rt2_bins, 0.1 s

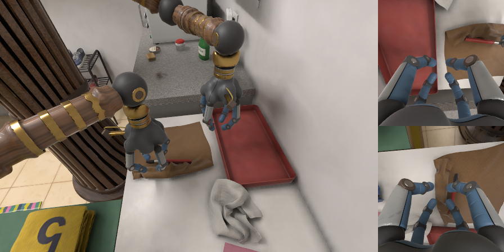R 583 -195 896, 4 -9 -99, 40 91 -7, 50, tips 0 -38 179, 32 0 179, 0 32 179, -30 0 179. L 761 -2 953, 0 -14 -99, -35 -93 14, 40, tips 0 30 179, 30 0 179, 0 -30 178, -29 0 179. Base. Camera 834 -444 1419, -26 62 -74, 94 33 -5

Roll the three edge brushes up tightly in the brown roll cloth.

0 123 126 129 131 129 130 207 128 127 128 128 128 128 128 126 128 130 128 128 128 128 128 128 128 128 202 128 128 128 128 128 128 128 128 128 128 128 128 128 128 128
